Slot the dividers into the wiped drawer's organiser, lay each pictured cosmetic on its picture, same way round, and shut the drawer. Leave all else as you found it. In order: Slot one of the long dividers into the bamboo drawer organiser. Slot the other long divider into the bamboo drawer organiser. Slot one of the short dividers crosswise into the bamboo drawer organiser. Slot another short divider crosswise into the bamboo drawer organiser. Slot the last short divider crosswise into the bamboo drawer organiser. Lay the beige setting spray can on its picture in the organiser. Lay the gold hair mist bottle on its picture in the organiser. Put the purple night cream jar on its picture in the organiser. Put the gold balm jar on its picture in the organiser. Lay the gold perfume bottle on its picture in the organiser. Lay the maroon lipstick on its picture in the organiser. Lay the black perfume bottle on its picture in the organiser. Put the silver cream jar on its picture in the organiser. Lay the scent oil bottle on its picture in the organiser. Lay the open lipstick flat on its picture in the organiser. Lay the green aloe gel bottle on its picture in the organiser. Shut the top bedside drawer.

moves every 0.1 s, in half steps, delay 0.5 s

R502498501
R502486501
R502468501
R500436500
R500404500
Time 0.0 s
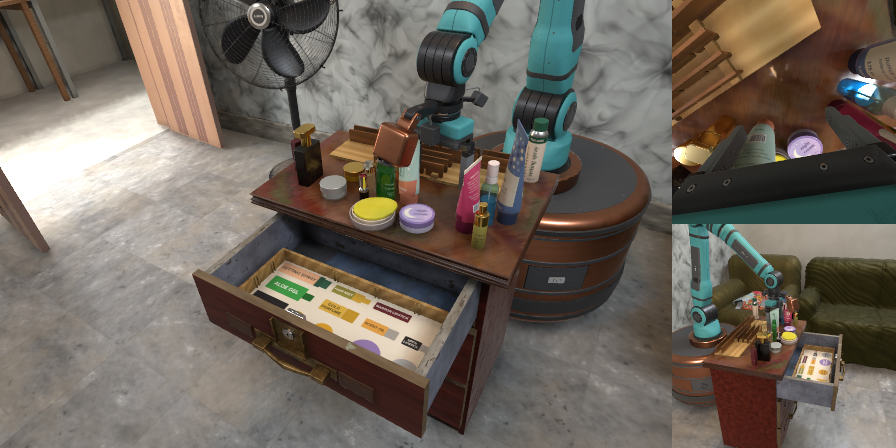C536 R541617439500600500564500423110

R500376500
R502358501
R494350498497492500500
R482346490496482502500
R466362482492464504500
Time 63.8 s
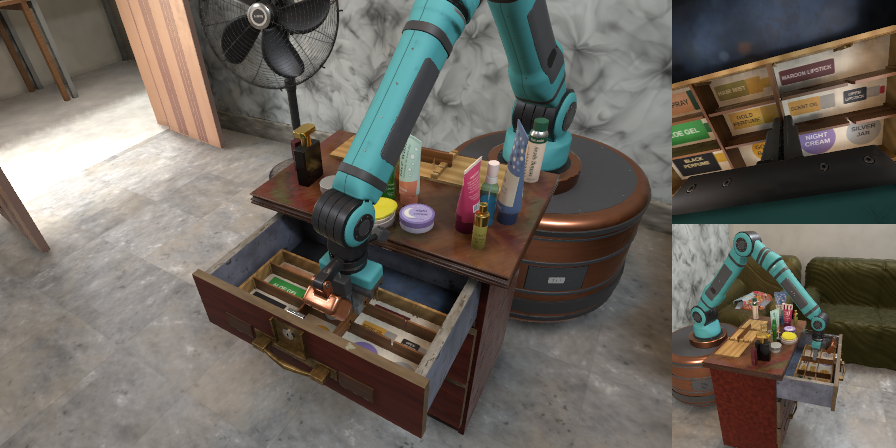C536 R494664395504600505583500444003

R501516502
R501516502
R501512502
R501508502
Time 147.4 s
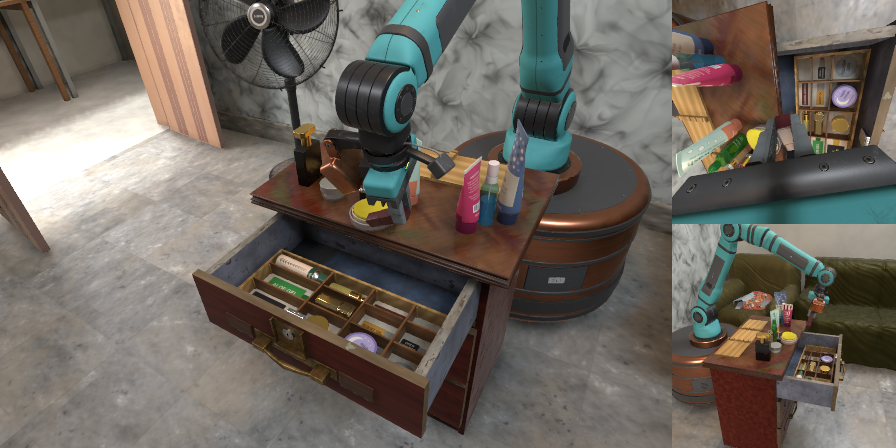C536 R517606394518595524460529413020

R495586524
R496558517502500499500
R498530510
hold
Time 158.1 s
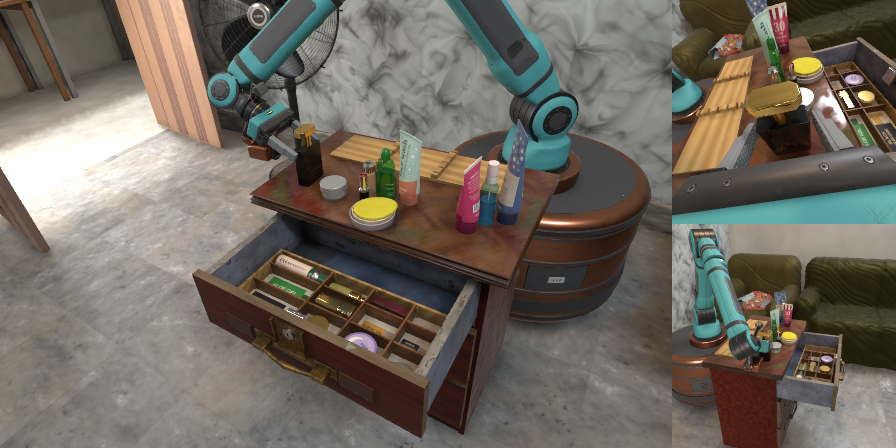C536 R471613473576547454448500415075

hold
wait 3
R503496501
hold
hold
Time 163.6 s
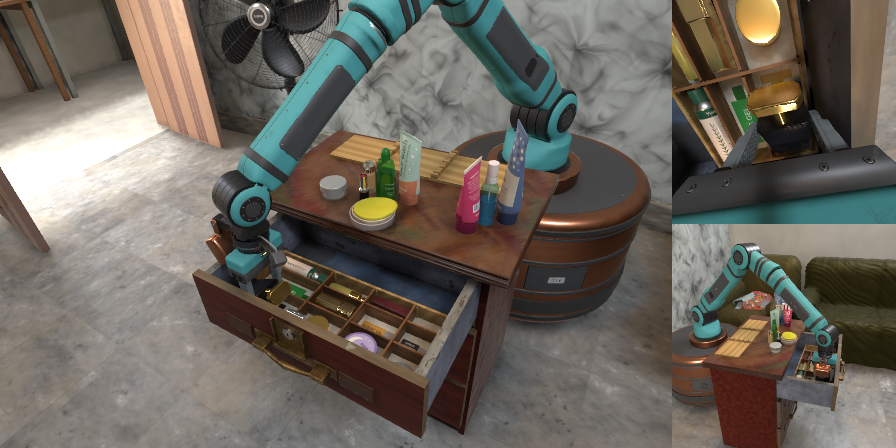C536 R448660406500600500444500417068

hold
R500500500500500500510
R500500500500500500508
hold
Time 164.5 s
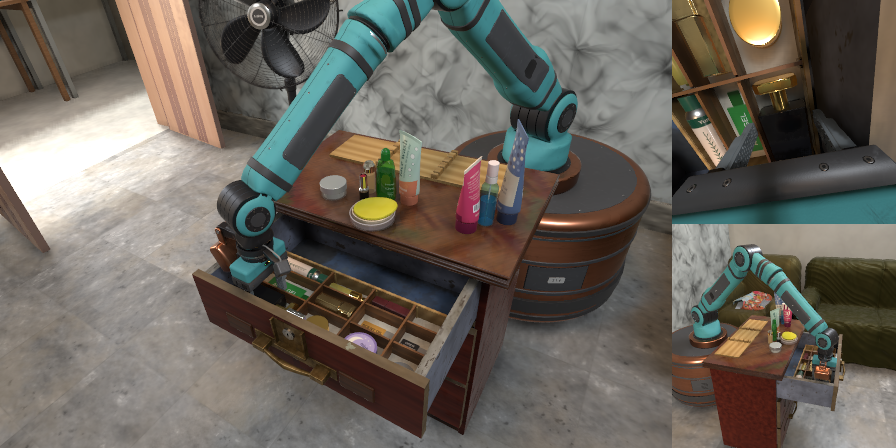C536 R449664405499600500444500417078

R501476502
hold
hold
R502496499
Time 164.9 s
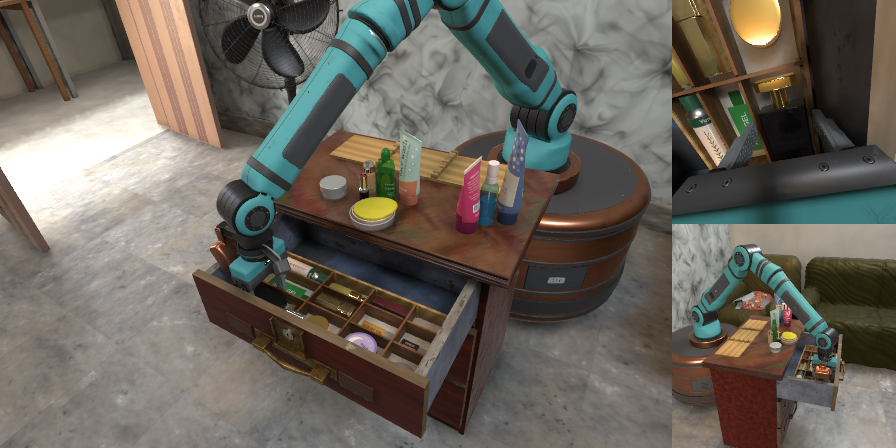C536 R449663405500600500444500417076

hold
hold
hold
hold
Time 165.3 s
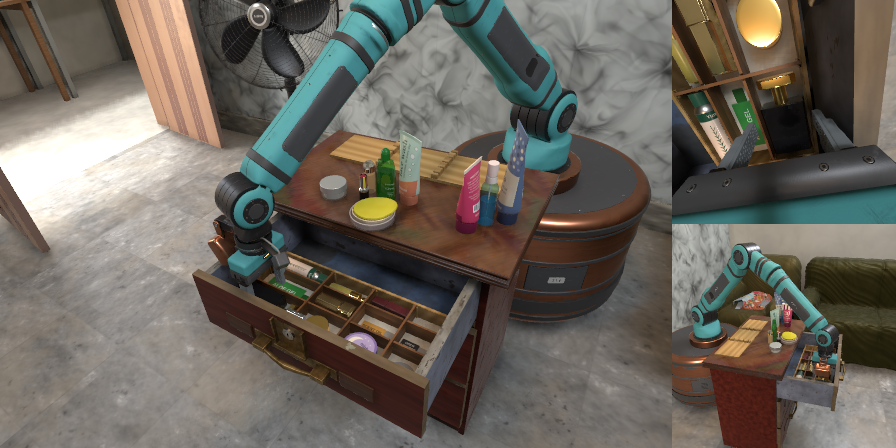C536 R449660405500600500444500417076

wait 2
R506484508497504499500
R511466517496508498500
R521438531494514495500
R532414546493518490500
R542396561491524487500
R551386574488528484500
R560382583485534484500
R564386590483536483503
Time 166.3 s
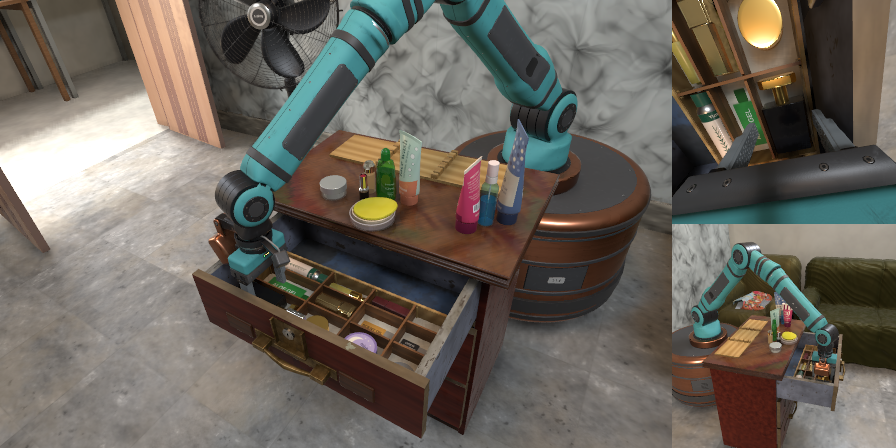C536 R449659406500600500443500418076

R568394599480538483500
R572406605480540484504
R576418612478540482500
R578428616478542483500
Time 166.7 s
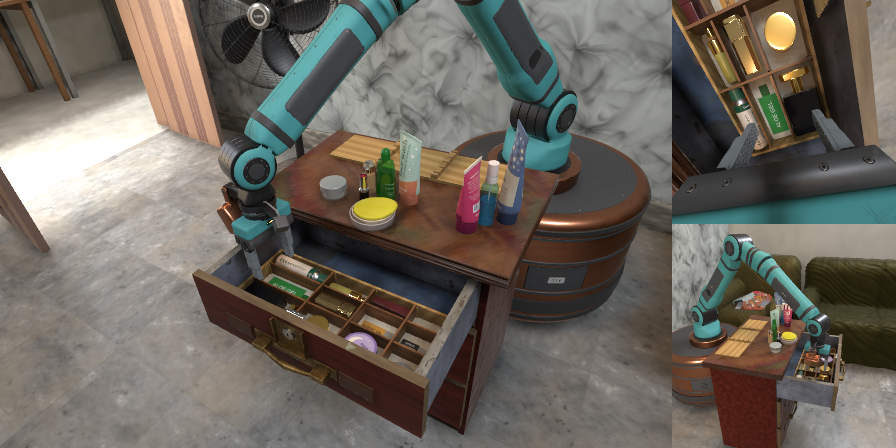C536 R454647413505600496435500424076

R576440617480540487500
R571448613483536490500
R562452599491526495500
R551454582498516499500
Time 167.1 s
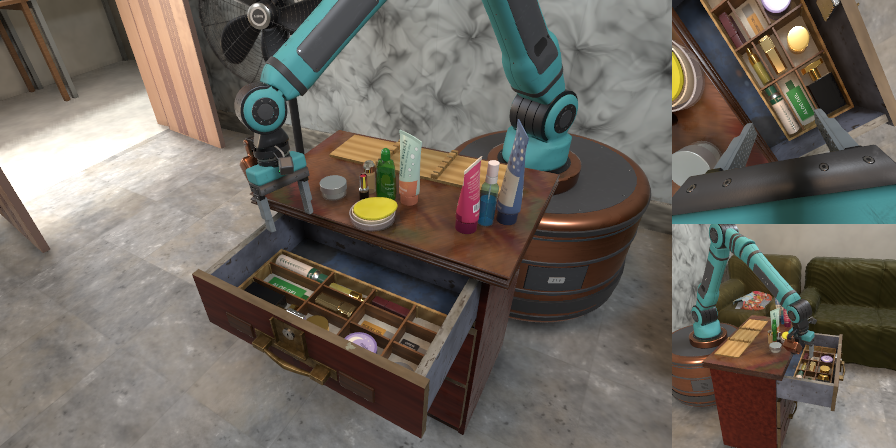C536 R465628429512598482420499440081

R537462560
R526472539504504501500
R515484523
hold
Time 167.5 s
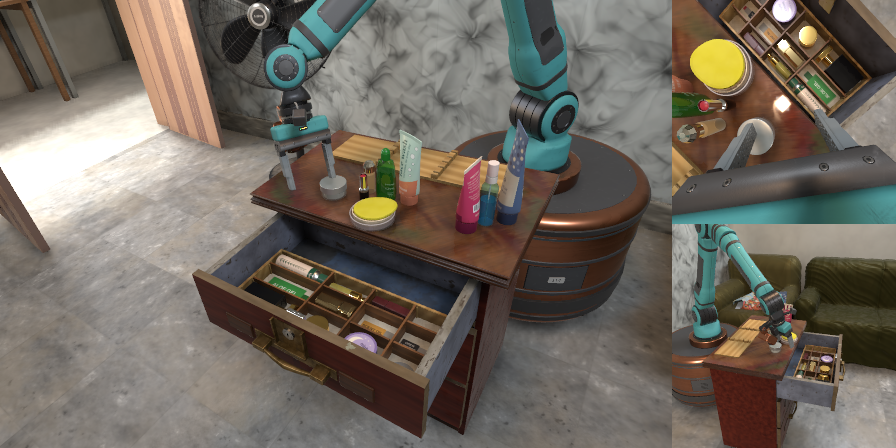C536 R477618447514594468409500460081

hold
R502496501
hold
hold
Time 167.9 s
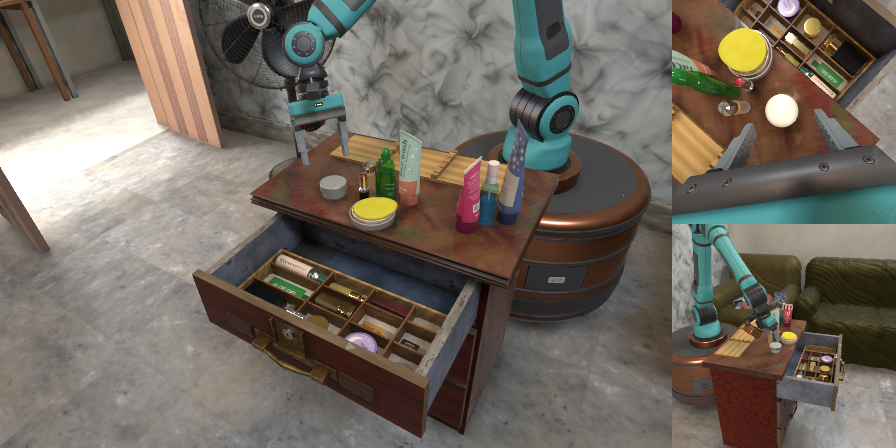C536 R483612458512593466406499466081

hold
hold
R503498499
hold
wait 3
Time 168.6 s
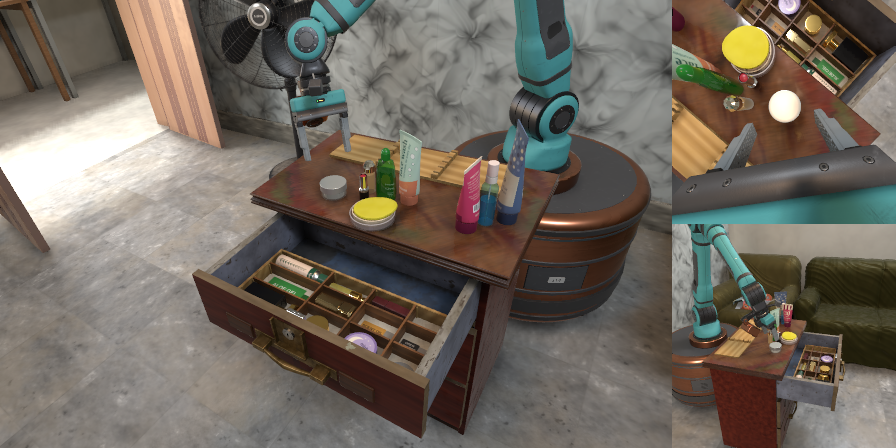C536 R484611459511594467406500467081

hold
R503508497
R503522491502498501496
R506544483
R506560477503498499496
R509564476
R508558477500500500496
R508544484
R506530489
R504516495
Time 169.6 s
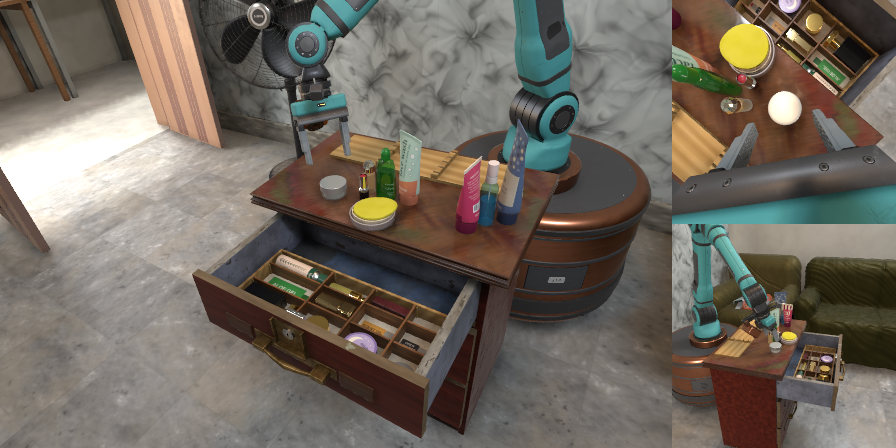C536 R484614458511594467406500466077

hold
hold
R503498499500500500496
hold
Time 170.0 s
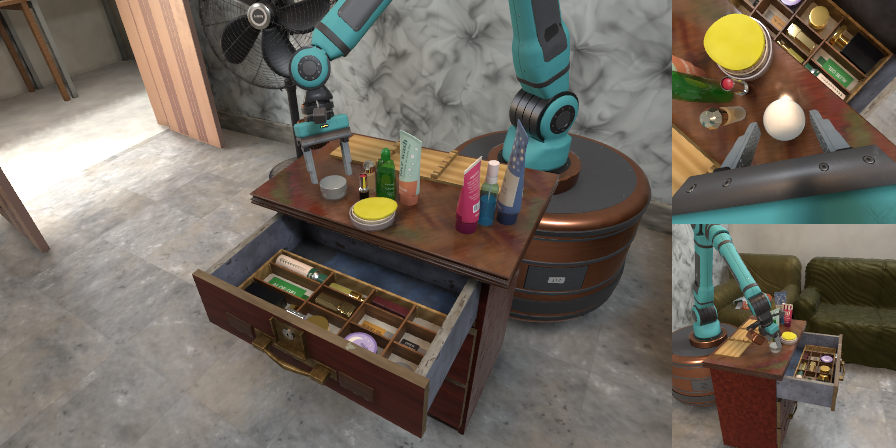C536 R485624455512594468406500466070

R503498499500500500496
hold
R502498501502500501496
hold
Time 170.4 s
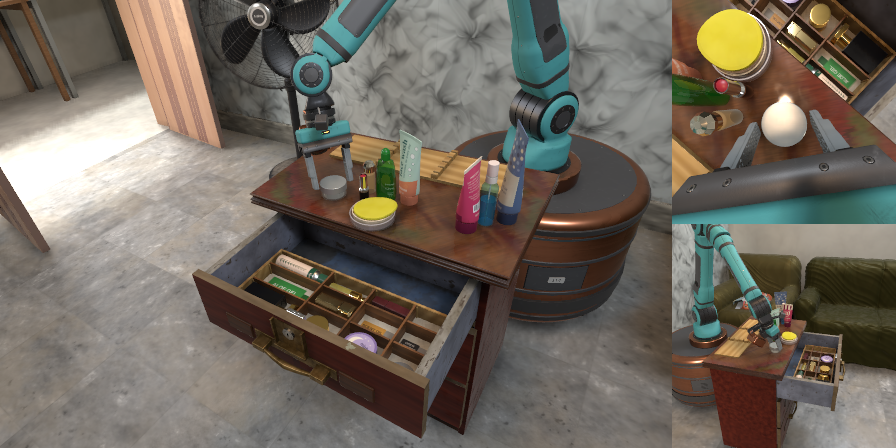C536 R486626454512594468406500466070

hold
hold
R501480498500500500496
R502458494
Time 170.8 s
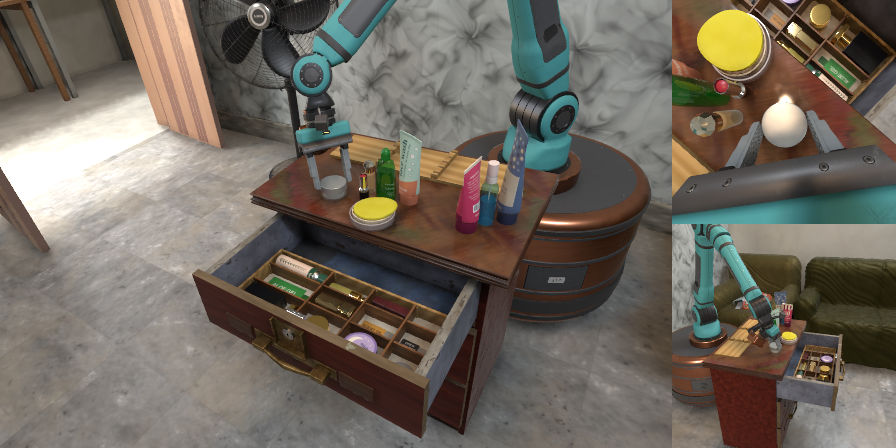C536 R486626454512594468406500466060

R508430471
R519410443
R526404405
R529410377
R530438351
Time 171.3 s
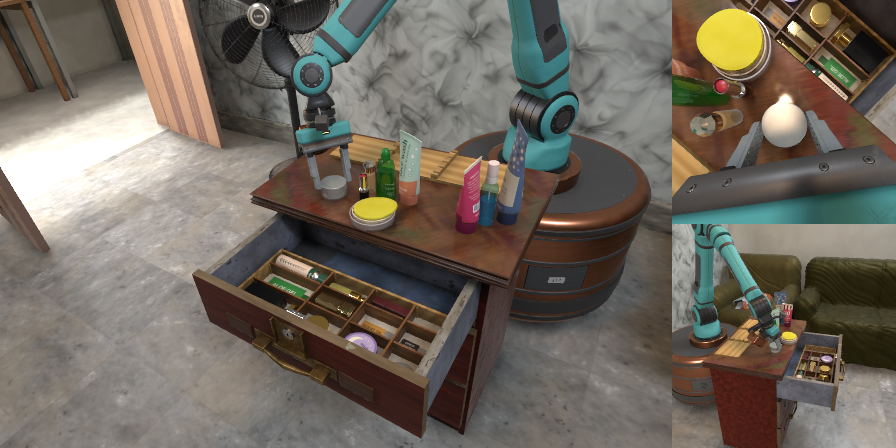C536 R486626454512594469406501466060

R531470339497502501500
R534510336
R537542339
R543570350498502499500
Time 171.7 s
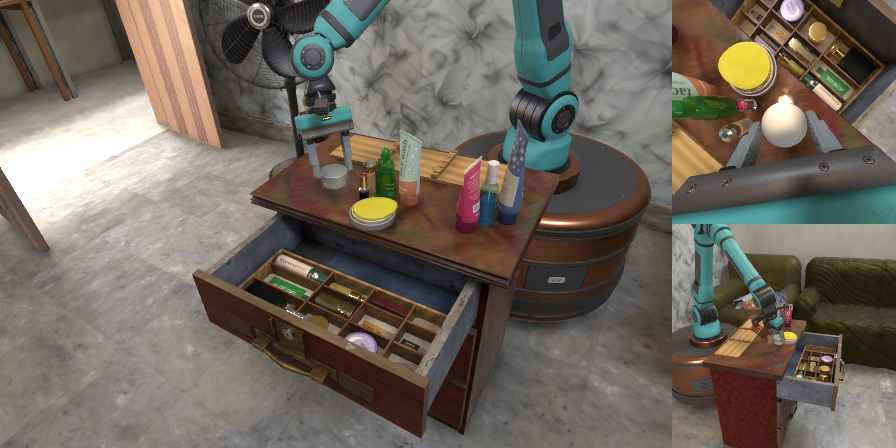C536 R487614447512594469406500466060

R544588357
R545602365
R547610370
R546614374
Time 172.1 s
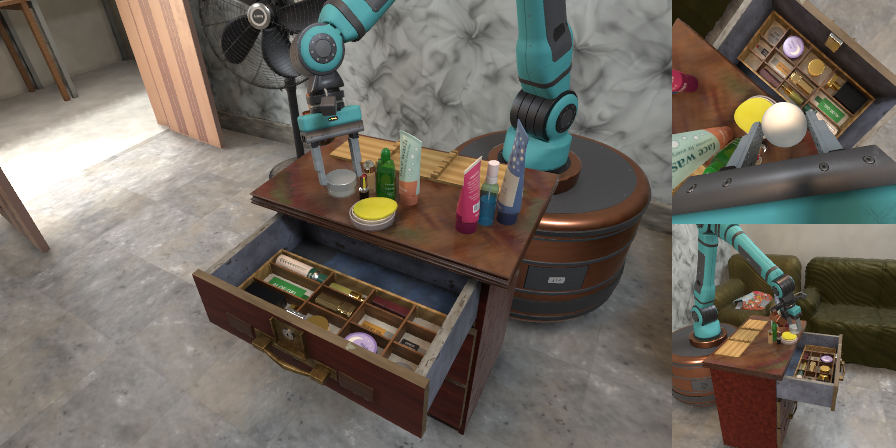C536 R492608423511594469406500467060

R547616377
R546614378
R544612384
R538600395
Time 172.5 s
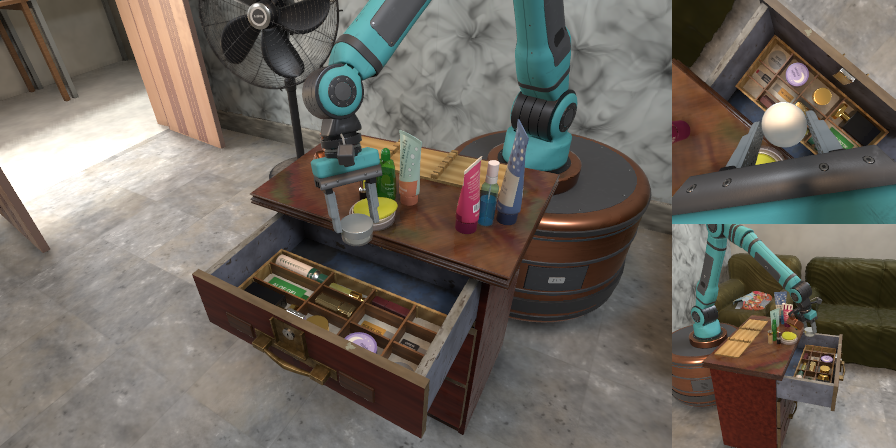C536 R498620400511594468405500467060

R533584412
R525562434
R517542457
R510522476
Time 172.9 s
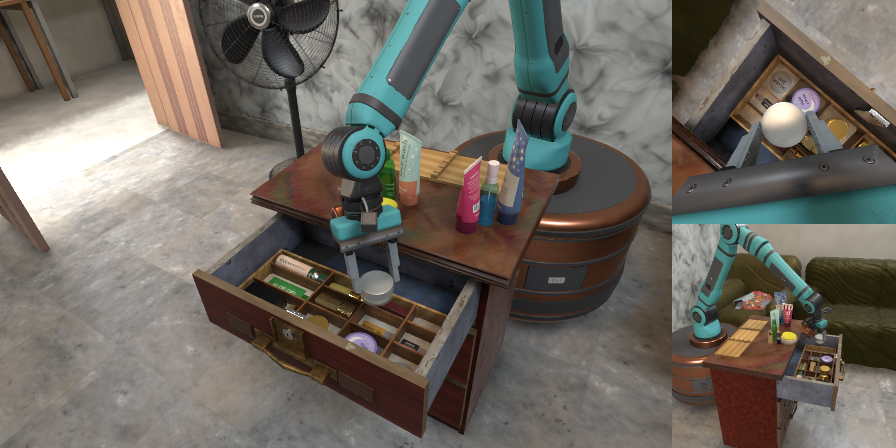C536 R505638380511594468405500467060

hold
R501500498
hold
hold
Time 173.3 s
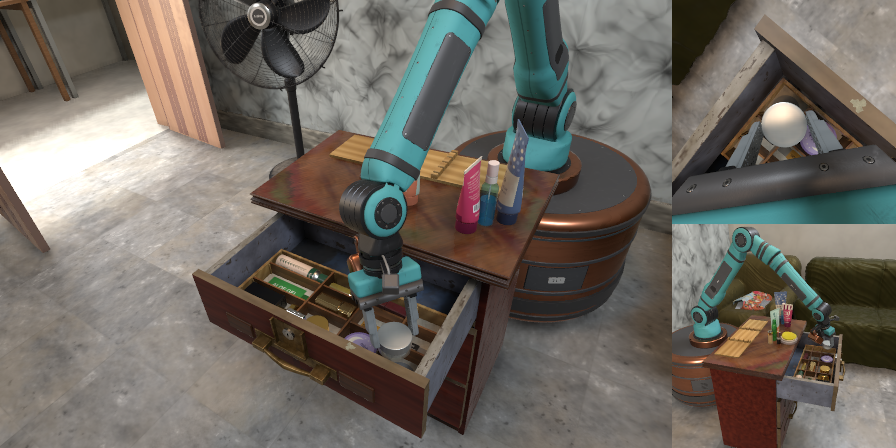C536 R511652365511594468405500467060

hold
hold
R499496504
hold
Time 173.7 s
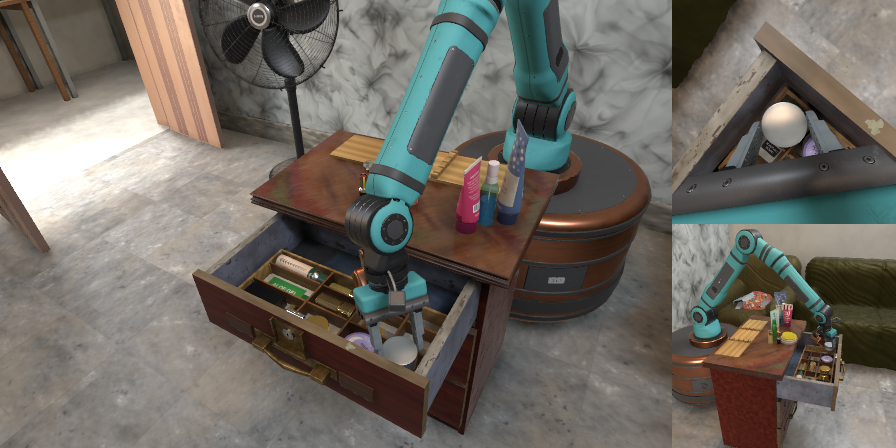C536 R512656361511594468405500468060

R499496504
hold
hold
R499496502
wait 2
R499512502
R499528502498502499500
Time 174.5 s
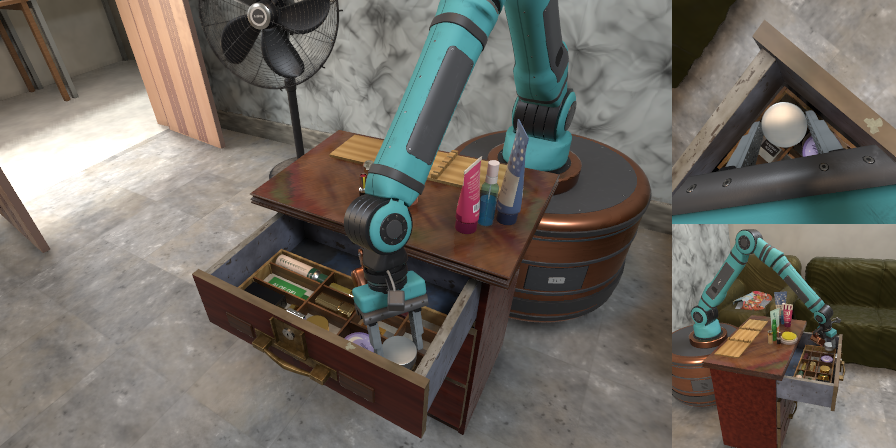C536 R512656362511594468405500468060

R499542502
R499548502
R499538502
R499526502
R499512502
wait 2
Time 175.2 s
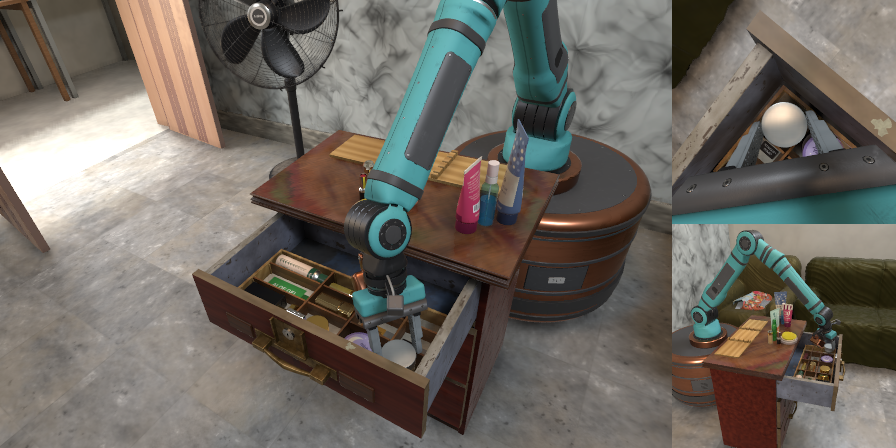C536 R512659362511594468405500468060

hold
hold
R500498500500500500510
R500498500500500500504
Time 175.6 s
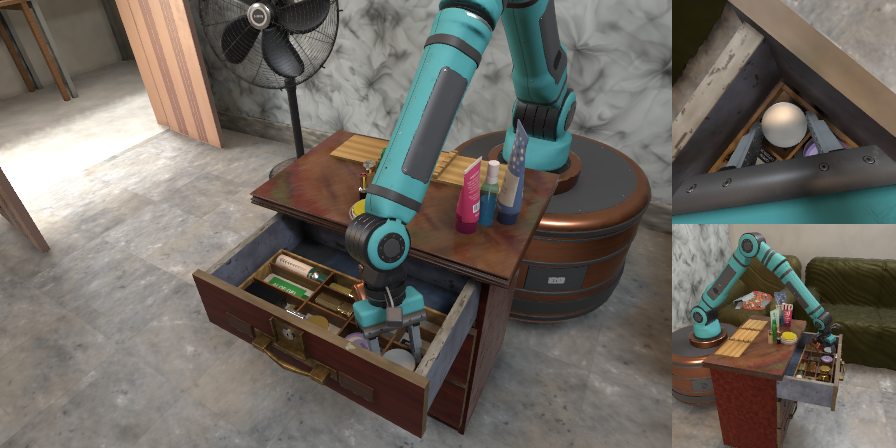C536 R512665362511594467405500468060

R500490500
R502476501
R501464503
R501462503
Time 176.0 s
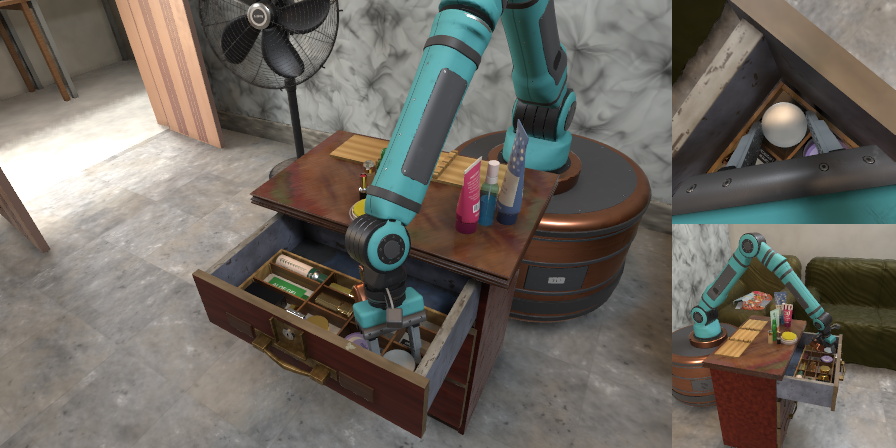C536 R512665362511594467405500468061

R499470502
R499480502
hold
hold
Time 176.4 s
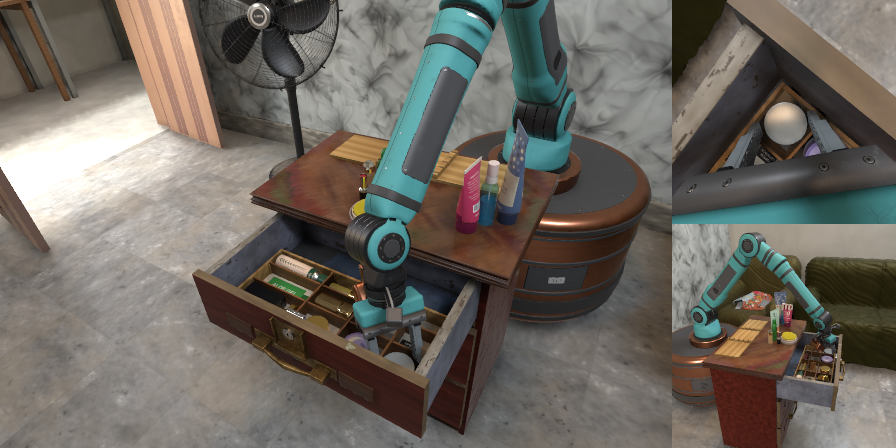C536 R512664362511594467405500468064

hold
hold
hold
hold
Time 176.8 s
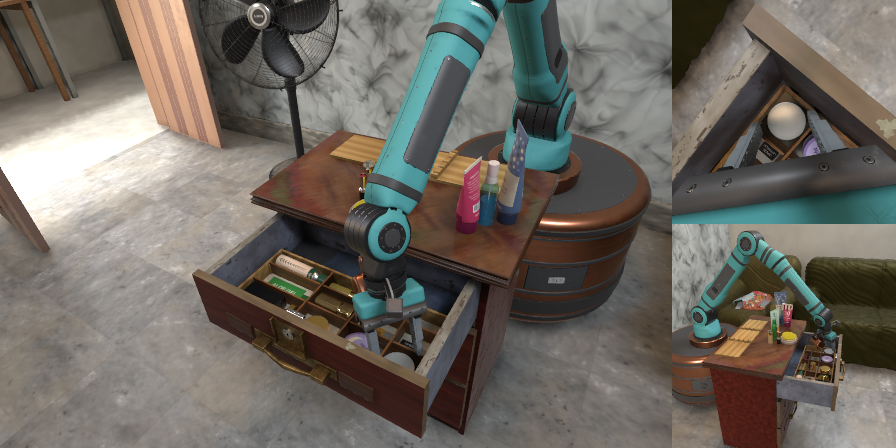C536 R512660362511594468405500468064

hold
R499480508496498499500
R499458516494496498500
R495422534489494496500
R493394551483492494500
R491370567477490492500
R490358581476490491497
R488354594474488490500
R489358605474490490500
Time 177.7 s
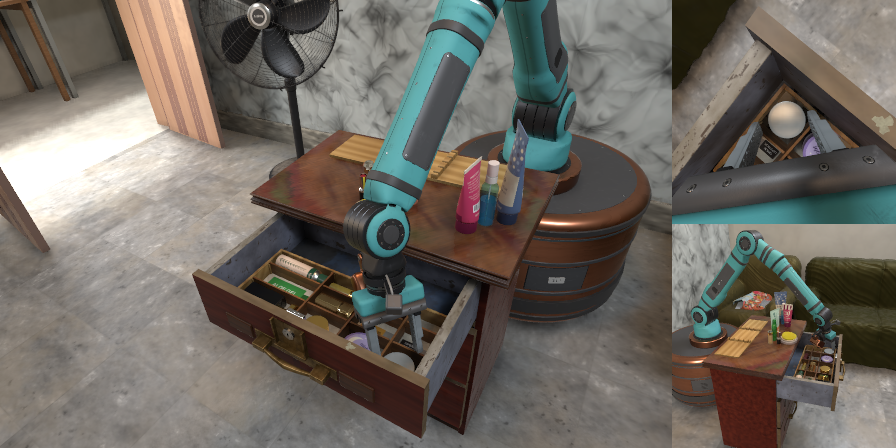C536 R512658363512593466405500468064

R485366615472490489500
R486374623473490486496
R484386631473490486500
R482396639474492486500
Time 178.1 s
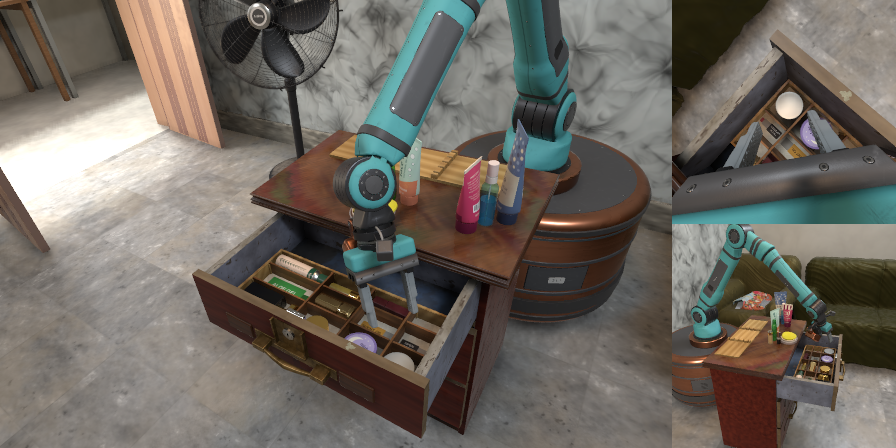C536 R510640371517589458407500463061

R481410648473494487500
R480422655475494488495
R481436660475494488500
R481450663477494488497
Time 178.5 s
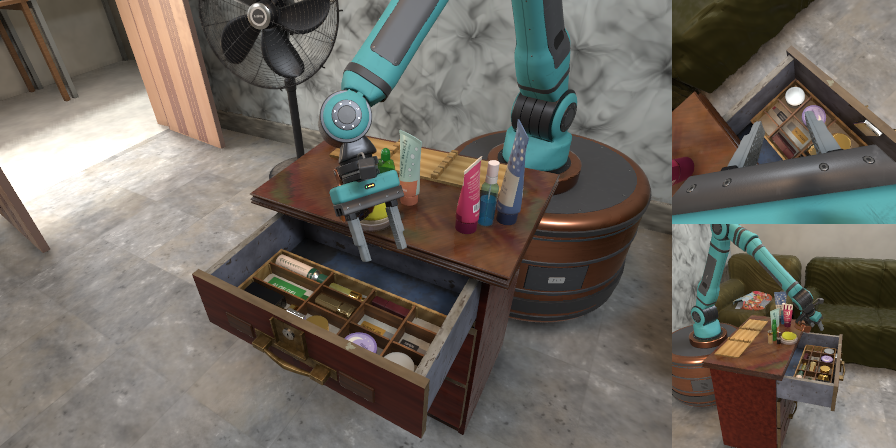C536 R508619389524581446409499458057

R480468665477496488500
R481490666478494486500
R484516663480492487500
R487540656482490488500
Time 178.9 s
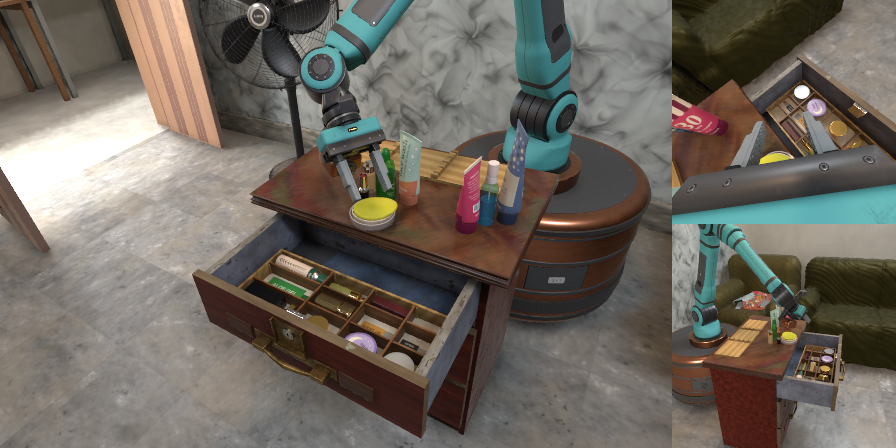C536 R505604411532570436411500455052

R490554634485490490500
R495558610488490493500
R499550578491490495500
R500538551495492497500
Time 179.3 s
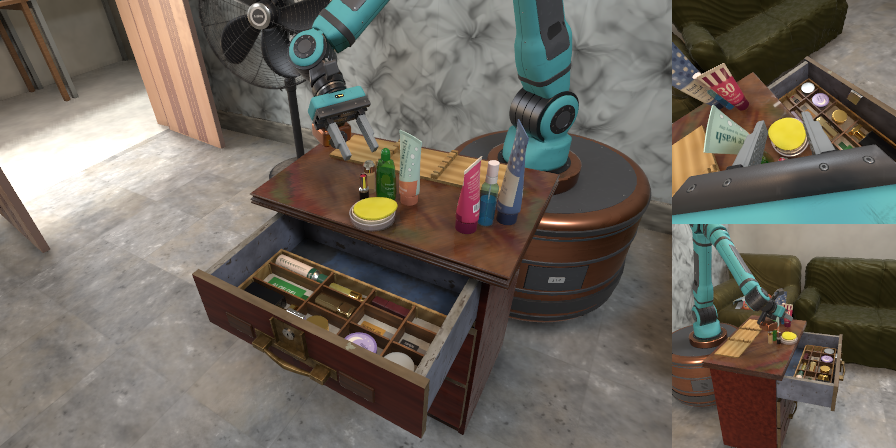C536 R502597437538559429412499453049

R499522528
R501510513
hold
hold
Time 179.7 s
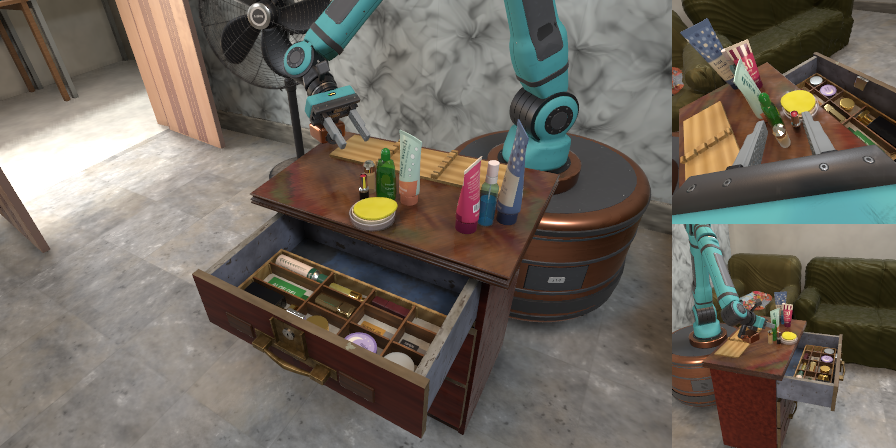C536 R500603457544550425414500449049

hold
hold
hold
R504498498
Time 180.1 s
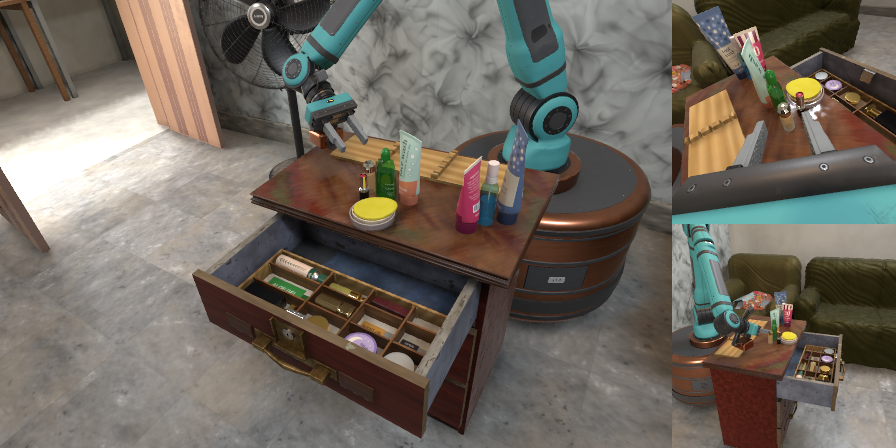C536 R499609466547547425416500446049

hold
hold
hold
R503498499
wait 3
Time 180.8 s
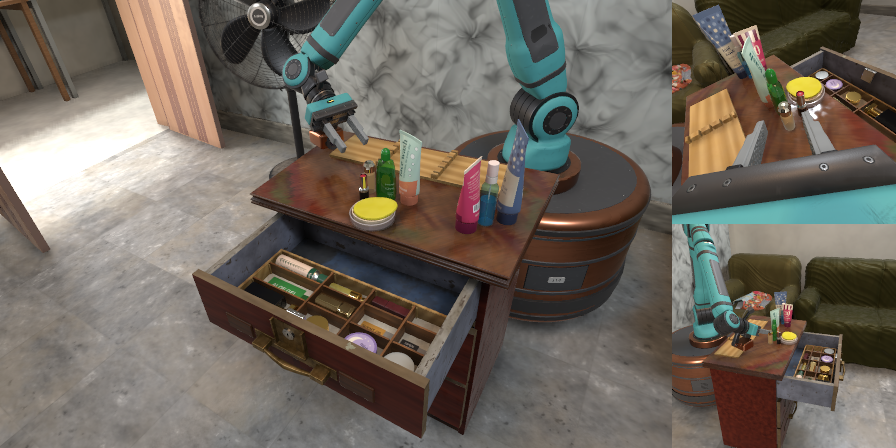C536 R499609466548547426416500446049

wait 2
R507504490500500500496
R513512480
R524522463500500500496
R533530452
R535532449500500500496
R532528454
R526522464500500500496
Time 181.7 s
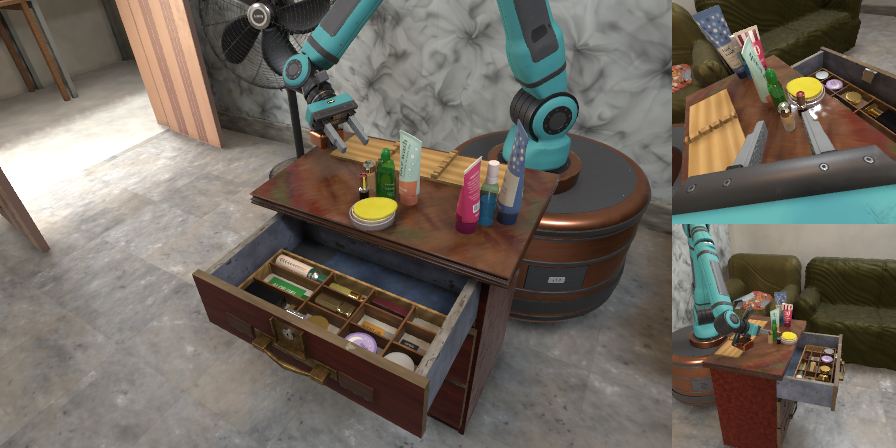C536 R499609466548547426416500446046

R517514473
R511506483
hold
hold
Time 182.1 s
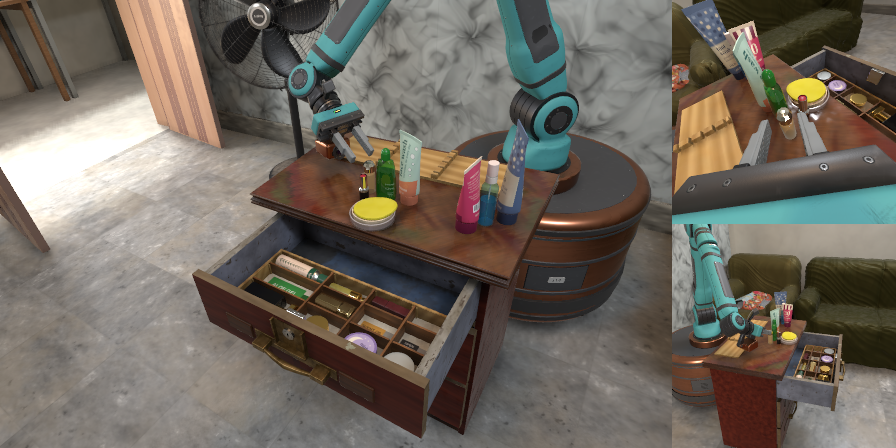C536 R503613460548547426416500446038

R503498499500500500496
hold
R502498501500500500496
hold
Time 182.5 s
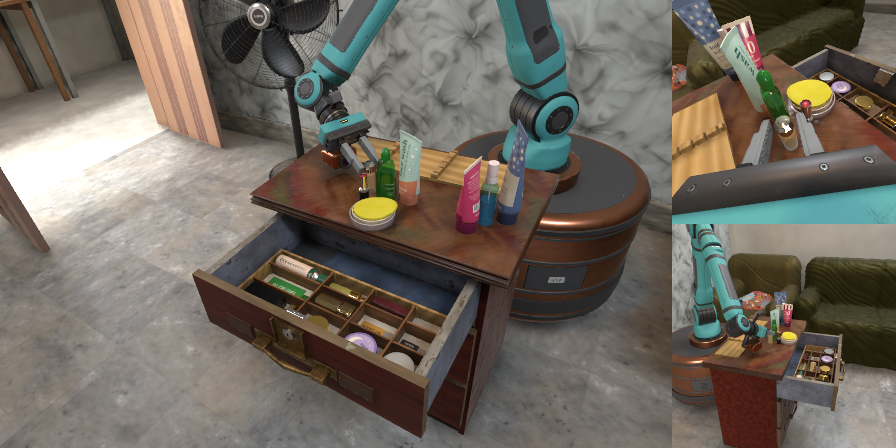C536 R506617454548547426416500446034

R502498501500500500496
hold
R503498499500500500496
hold
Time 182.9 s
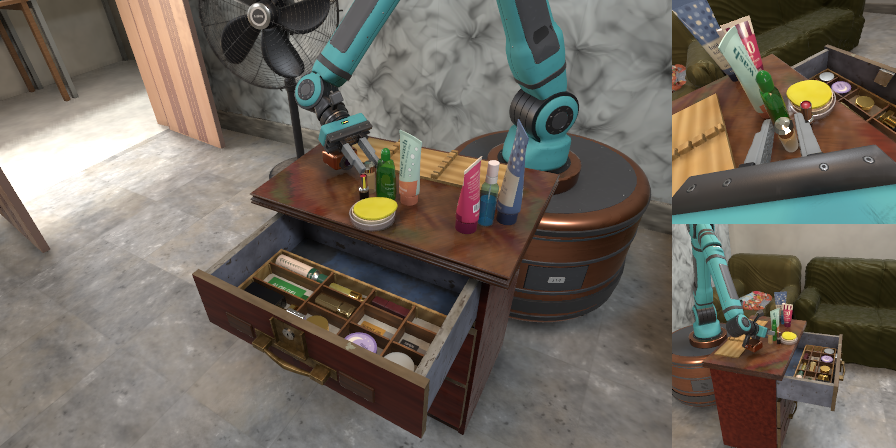C536 R507617454548547426416500446030

hold
R503480499
R503460499503500502500
R502428497513494509500
R501404491526486519500
R500382481538476530500
R500372471547472537500
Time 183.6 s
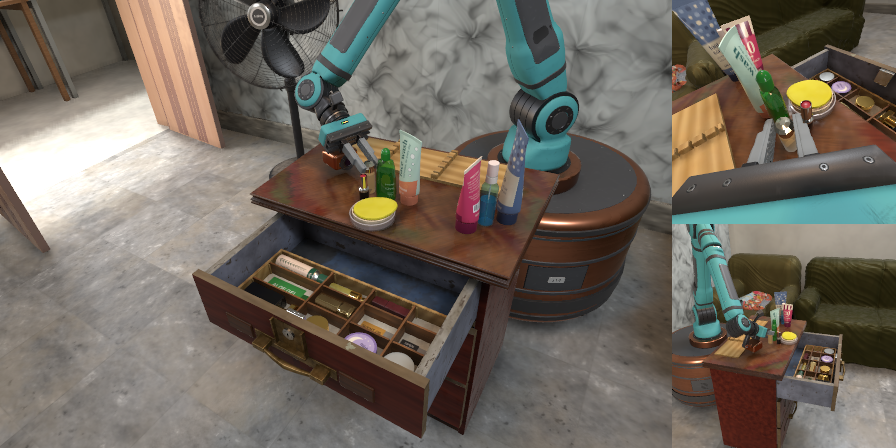C536 R507617454548547426416500446025

R501370454551470542500
R503378436551470546500
R503402408549472548500
R504430382544476547500
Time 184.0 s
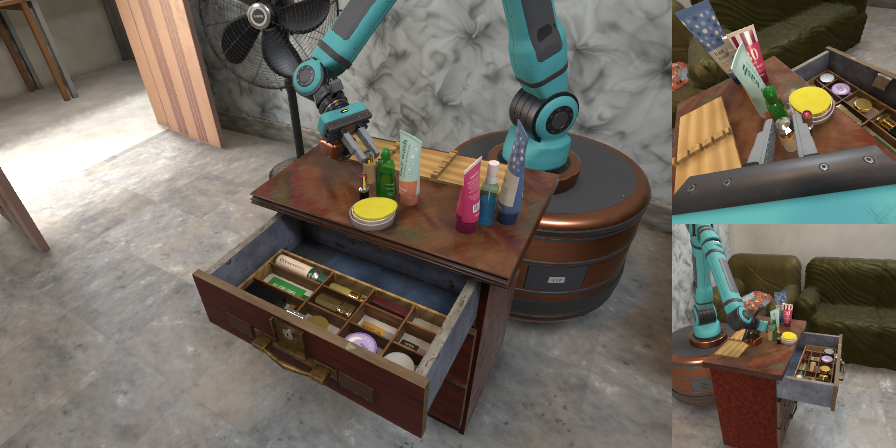C536 R507611454548550428417500445025

R506478363536482543500
R507522356529486538500
R507568364525488532500
R507600377520490527500
